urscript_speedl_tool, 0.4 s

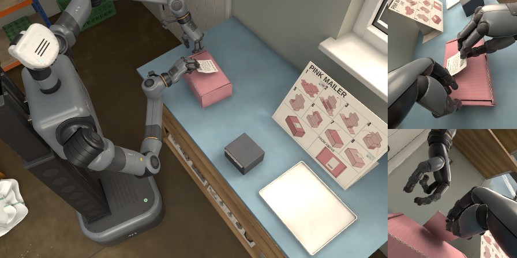R -75 1147 1004, 74 53 41, 46 -85 26, 0, tips 17 42 123, 24 55 124, 6 52 124, -14 43 57. L -91 1137 1106, -15 98 9, -82 -17 55, 20, tips 17 -29 123, 25 -65 124, 6 -65 125, -13 -40 67. Base. Camera 1288, -6 86 51, 100 7 0

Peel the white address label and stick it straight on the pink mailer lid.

speedl(in_tool([0.001, -0.067, 0.006, 0.00, 0.00, 0.00]), a=5) # right
rq_move(255) # right
set_thumb([-0.003, -0.001, 0.002]) # right
set_index([0.000, -0.001, -0.003]) # right
set_middle([0.000, -0.004, -0.003]) # right
set_ring([0.000, 0.000, 0.000]) # right
speedl(in_tool([0.004, -0.047, 0.005, 0.00, 0.00, 0.00]), a=5) # left
rq_move(202) # left
set_thumb([0.000, 0.000, 0.000]) # left
set_index([0.000, 0.000, 0.000]) # left
set_middle([0.000, 0.000, 0.000]) # left
set_ring([0.000, 0.000, 0.000]) # left
set_base([0.000, 0.000, 0.000])
